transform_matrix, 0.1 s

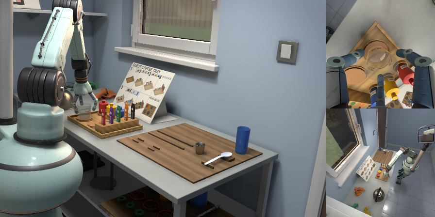R 383 457 77, 16 16 -97, 95 24 19, 83, tips 0 -50 147, 43 24 146, -43 25 146. Base. Camera -398 -1020 560, 64 71 -28, 75 -66 5
matrix: -0.269 0.950 0.157 0.383 0.956 0.244 0.164 0.457 0.118 0.194 -0.974 0.077; gripper: 0.083; thumb: 0.000 -0.050 0.147; index: 0.043 0.024 0.146; middle: -0.043 0.025 0.146
base: 0.000 0.000 0.000

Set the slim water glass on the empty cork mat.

matrix: -0.269 0.950 0.157 0.383 0.956 0.244 0.164 0.457 0.118 0.194 -0.974 0.084; gripper: 0.084; index: 0.044 0.024 0.146
